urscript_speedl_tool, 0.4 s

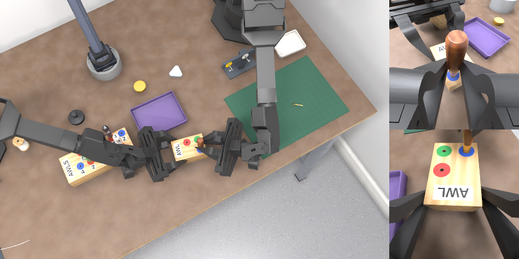R -88 1113 369, 70 67 25, 34 -1 -94, 60. L -26 1065 370, -81 54 22, 26 0 97, 14. Camera 1142, -4 93 36, 100 4 0

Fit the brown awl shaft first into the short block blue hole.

speedl(in_tool([0.000, 0.000, 0.000, 0.00, 0.00, 0.00]), a=5) # right
rq_move(0) # right
speedl(in_tool([-0.011, 0.001, 0.005, -0.01, -0.02, 0.00]), a=5) # left
rq_move(90) # left
